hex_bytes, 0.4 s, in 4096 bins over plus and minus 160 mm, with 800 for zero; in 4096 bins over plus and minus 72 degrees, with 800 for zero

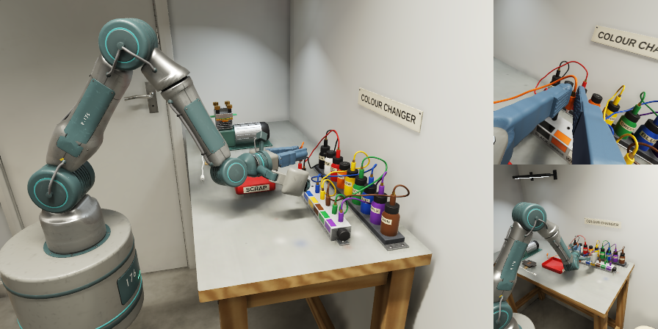R 144 380 964, 83 5 56, 56 -1 -83, 8. Base. Camera 506, -2 39 92, 100 4 0

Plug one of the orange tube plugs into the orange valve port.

68A8888A37C5800802FFF800800800
